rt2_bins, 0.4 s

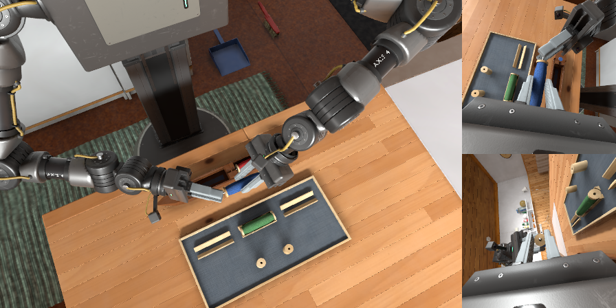R 480 -5 161, 61 79 0, 0 0 -100, 22. L 478 64 172, 3 -62 -78, -100 -4 0, 24. Base. Camera 685 -61 935, -35 15 -93, 40 92 0

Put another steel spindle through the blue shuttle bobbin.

0 131 101 129 124 126 131 163 128 128 128 128 128 128 255 128 128 128
